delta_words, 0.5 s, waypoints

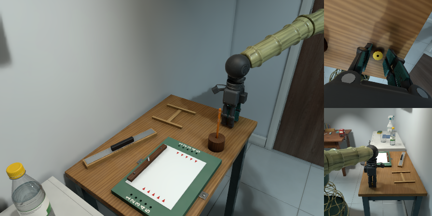R 262 569 803, 0 100 -1, 59 0 80, 41. Base. Camera 1375, -2 53 85, 100 4 0

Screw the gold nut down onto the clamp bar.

R down 6 tipaway 0
